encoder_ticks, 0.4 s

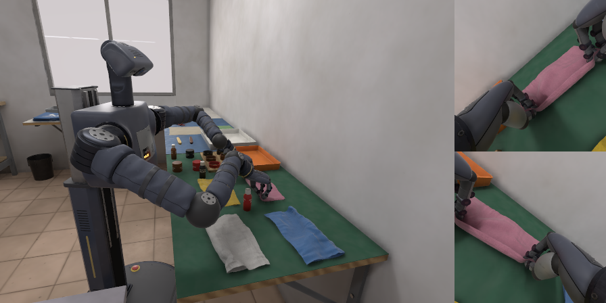R joints 65 11 -79 95 26 -73 65, 562 94 22, 14 9 -99, 94 32 16, 0, tips 14 42 122, 23 52 126, 4 55 123, -13 47 122, -28 49 110. L joints 83 67 -103 128 27 -67 89, 504 269 22, 16 1 -99, -97 -18 -16, 0, tips 15 -41 122, 22 -52 126, 5 -55 122, -12 -47 121, -28 -86 110. Torso joints 602. Base. Camera 449 -821 522, -4 94 -33, 100 5 3
2782,2179,1153,3127,2343,1219,2784,0,14,42,122,23,52,126,4,55,123,-13,47,122,-28,49,110,2988,2809,871,3499,2357,1283,3066,0,15,-41,122,22,-52,126,5,-55,122,-12,-47,121,-28,-86,110,602,0,0,2048

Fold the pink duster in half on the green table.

2782,2180,1153,3125,2343,1220,2783,6,15,35,125,21,60,126,4,58,125,-13,57,122,-28,58,110,2987,2809,870,3497,2358,1284,3065,6,15,-35,125,21,-59,125,4,-58,126,-12,-58,121,-28,-62,109,602,0,0,2048
